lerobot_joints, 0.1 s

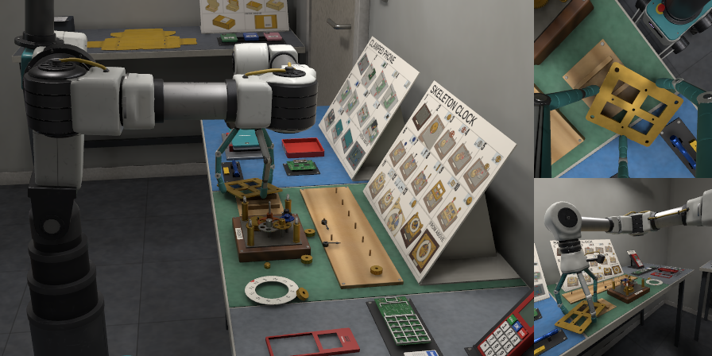R joints 94 8 -92 94 -93 95 159, 437 96 23, -1 -12 -99, -29 95 -11, 109, tips 0 -50 199, 59 31 199, -57 33 199. Torso joints 260. Camera 180 -1413 683, 17 91 -38, 98 -19 -1
{"j1.pos": 94.3, "j2.pos": 8.3, "j3.pos": -91.6, "j4.pos": 93.7, "j5.pos": -93.1, "j6.pos": 94.9, "j7.pos": 158.7, "grip.pos": 62, "thumb_x.pos": 0.0, "thumb_y.pos": -49.5, "thumb_z.pos": 198.8, "index_x.pos": 59.3, "index_y.pos": 31.3, "index_z.pos": 199.4, "middle_x.pos": -57.3, "middle_y.pos": 33.3, "middle_z.pos": 199.4, "t1.pos": 259.5}

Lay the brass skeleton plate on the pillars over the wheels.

{"j1.pos": 96.9, "j2.pos": 10.1, "j3.pos": -89.2, "j4.pos": 95.7, "j5.pos": -90.2, "j6.pos": 97.0, "j7.pos": 145.5, "grip.pos": 54, "thumb_x.pos": 0.0, "thumb_y.pos": -45.4, "thumb_z.pos": 198.6, "index_x.pos": 23.7, "index_y.pos": 25.8, "index_z.pos": 197.4, "middle_x.pos": -23.8, "middle_y.pos": 26.7, "middle_z.pos": 197.5, "t1.pos": 259.7}
